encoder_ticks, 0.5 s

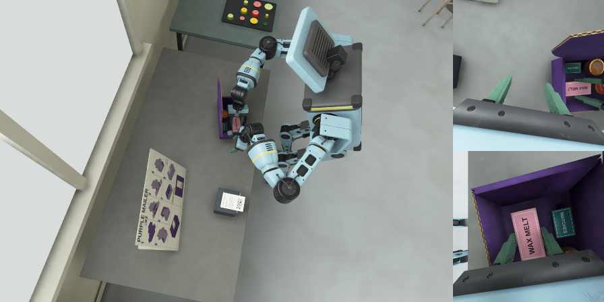R joints 111 3 -100 78 96 -61 -33, 474 117 31, -9 33 -94, 96 27 0, 49. L joints 115 69 -88 128 70 -80 61, 467 301 133, 34 1 -94, 0 -100 -1, 67. Torso joints 390. Base. Camera 508 921 1464, -1 -40 -92, -98 -19 9
3308,2078,909,2940,3137,1354,1675,49,3352,2828,1044,3509,2850,1137,2746,67,390,0,0,2048

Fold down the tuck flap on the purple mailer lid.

3298,2075,906,2930,3131,1359,1669,64,3352,2828,1044,3510,2850,1137,2745,67,390,0,0,2048
